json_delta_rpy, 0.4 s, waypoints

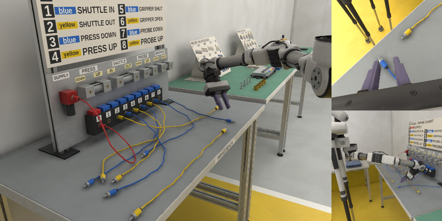R 656 -286 72, -58 41 -71, 58 82 0, 28. Base. Camera 231 880 488, 50 -80 -33, -85 -53 -3

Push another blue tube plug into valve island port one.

{"arm": {"position": {"x": -4.1, "y": -3.9, "z": -20.7}, "rotation": {"roll": 0.1, "pitch": 0.0, "yaw": 6.3}}, "base": {"forward": -0.2, "left": 0.1, "turn_left": 0.0}}
